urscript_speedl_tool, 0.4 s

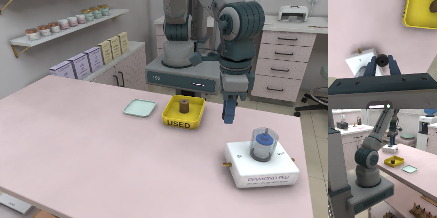R 149 329 478, 0 100 0, 13 0 99, 29. Base. Camera 445, -2 54 84, 100 4 0

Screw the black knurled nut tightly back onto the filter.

speedl(in_tool([-0.087, -0.099, -0.097, 0.01, -0.01, -2.01]), a=5)
rq_move(211)
set_base([0.000, 0.000, 0.000])
